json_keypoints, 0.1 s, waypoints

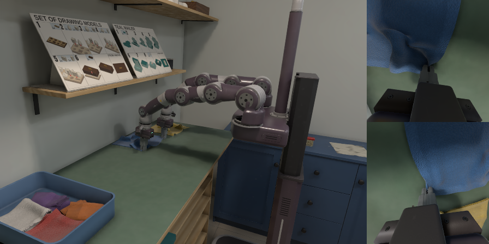R 616 -128 876, 5 0 -100, 100 2 5, 3. L 634 92 875, 7 -1 -100, -100 5 -7, 4. Base. Camera -82 1281 1463, 36 -89 -29, -92 -39 5
{"right": {"points": [610.0, -129.0, 995.5, 604.9, -128.7, 875.1, 627.6, -128.2, 876.2]}, "left": {"points": [625.4, 93.4, 994.9, 622.1, 93.0, 874.3, 646.1, 91.9, 876.0]}, "base": [0.0, 0.0, 0.000]}

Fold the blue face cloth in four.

{"right": {"points": [608.6, -129.1, 994.3, 604.0, -128.9, 874.0, 624.0, -128.4, 874.9]}, "left": {"points": [625.1, 92.9, 994.1, 621.5, 92.8, 873.6, 642.9, 91.8, 874.9]}, "base": [0.0, -0.7, 0.000]}
